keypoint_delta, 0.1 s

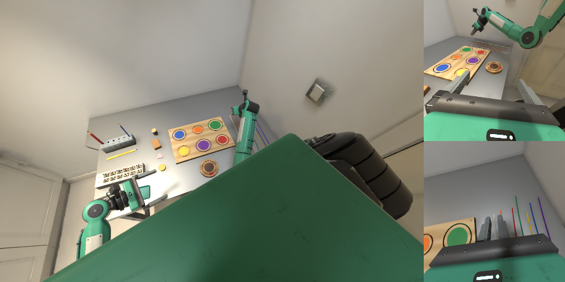R 157 666 682, -21 70 68, 96 0 29, 15. L -224 601 175, 78 32 53, 52 12 -84, 110. Base. Camera 1576, 0 84 55, 100 0 0

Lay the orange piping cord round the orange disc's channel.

R501506500505500503505500501 L500500500500500500500500500 B500500500
